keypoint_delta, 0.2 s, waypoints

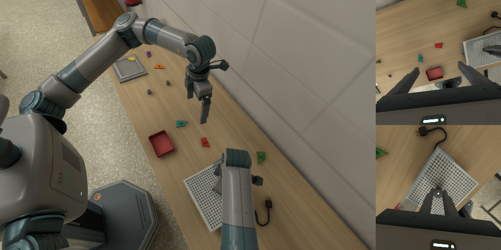R 140 758 213, 0 100 0, -54 0 -84, 28. L 41 593 483, 0 100 0, 35 0 -94, 128. Base. Camera 902, 1 83 56, 100 -1 0

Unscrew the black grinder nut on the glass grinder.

R500498500473500479528500521 L500500500 B500500500
